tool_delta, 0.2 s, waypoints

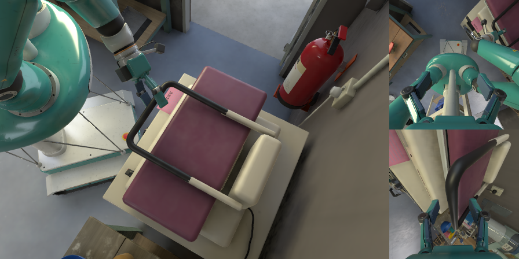R -95 651 332, 45 63 -63, 58 -74 -33, 65. L -262 280 583, 0 100 0, 28 0 -96, 96. Camera 827, 2 93 37, 100 -2 0

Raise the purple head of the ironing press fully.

R500500500500500500460 L500500500
